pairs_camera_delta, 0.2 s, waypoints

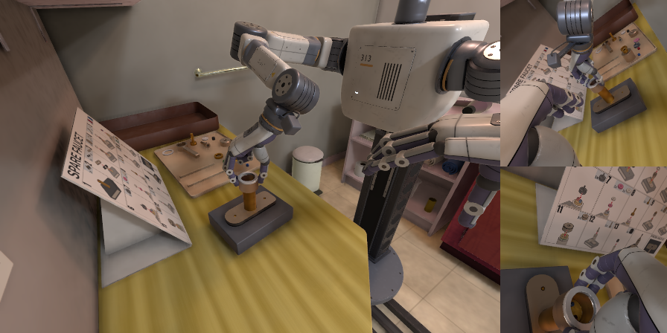R -4 29 549, 6 84 54, -100 3 7, 40, tips 15 19 124, 24 74 125, 6 75 125, -10 42 56, -22 42 51. L 221 27 298, -17 69 70, 69 59 -42, 96, tips 15 12 123, 21 -106 124, 4 -106 125, -13 -107 122, -28 -104 102. Base. Camera 1314, -6 -84 -54

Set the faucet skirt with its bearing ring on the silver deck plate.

R: position x=+1 y=+2 z=+1 grip=-15 thumb thumb_x=+1 thumb_y=+21 thumb_z=-5 index index_x=-1 index_y=-10 index_z=-2 middle middle_x=-1 middle_y=-11 middle_z=-3 ring ring_x=+0 ring_y=-1 ring_z=+1 little little_x=+1 little_y=-1 little_z=+1 | L: position x=+0 y=+0 z=+0
